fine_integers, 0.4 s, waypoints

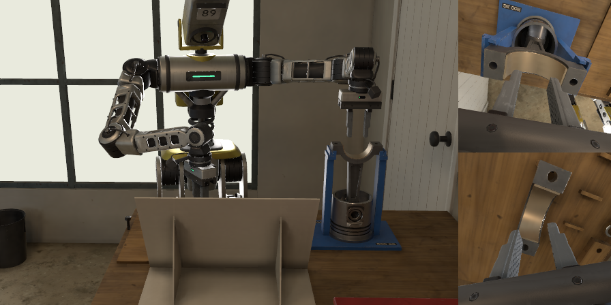R 444 -51 110, 1 0 -100, -92 -38 -1, 34. L 515 390 325, 0 0 -100, -17 -98 0, 34. Base. Camera 1928 -198 737, -94 15 -30, 15 99 0
44409,-5098,10961,-26074,17395,-105,3373,51462,39041,32504,-31280,2754,58,3403,0,0,0

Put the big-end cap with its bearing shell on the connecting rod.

44501,-4565,10369,-20700,23563,-33,3373,51467,39039,32515,-31285,2757,58,3403,1,-1,-2
